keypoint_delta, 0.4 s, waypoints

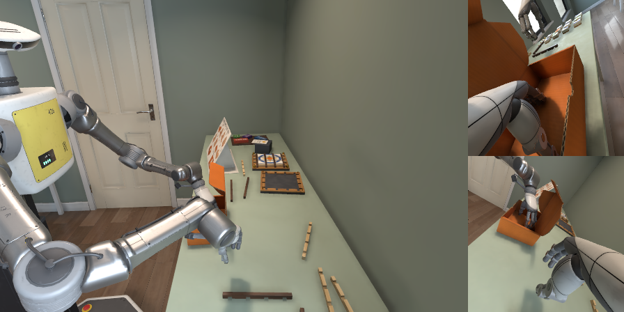R -36 620 652, 2 100 7, 25 -7 97, 49, tips 15 28 135, 26 95 136, 7 90 137, -11 86 132. L -144 727 989, 3 100 -2, -66 3 75, 104, tips 9 10 133, 25 -113 135, 7 -111 136, -11 -113 131. Base. Camera 1524, -1 39 92, 100 2 0

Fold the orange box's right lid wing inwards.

R501501500503499511497500490t515574470i503559470m498568479r493569475 L502509499493497503493505503t501496500i500500500m499495500r500500500 B500500500
